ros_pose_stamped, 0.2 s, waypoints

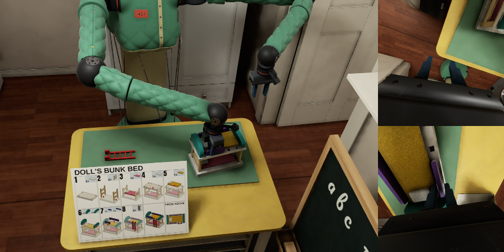R 859 122 161, 0 -1 -100, 100 8 0, 19. L 632 418 230, 0 0 -100, 0 -100 0, 42. Base. Camera 1832 -282 1360, -67 21 -71, 26 97 4
right_pose: {position: {x: 0.8588, y: 0.1217, z: 0.1609}, orientation: {x: 0.678, y: 0.735, z: -0.005, w: 0.003}}
right_gripper: {position: 0.0188}
left_pose: {position: {x: 0.6322, y: 0.4176, z: 0.2304}, orientation: {x: 1.000, y: 0.001, z: 0.002, w: 0.002}}
left_gripper: {position: 0.0420}
base: {forward: 0.0000, left: 0.0000, turn_left: 0.000}

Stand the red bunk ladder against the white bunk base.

right_pose: {position: {x: 0.8581, y: 0.1205, z: 0.1850}, orientation: {x: 0.676, y: 0.737, z: -0.002, w: 0.005}}
right_gripper: {position: 0.0190}
left_pose: {position: {x: 0.6327, y: 0.4174, z: 0.2304}, orientation: {x: 1.000, y: 0.001, z: 0.002, w: 0.005}}
base: {forward: 0.0000, left: 0.0001, turn_left: 0.000}
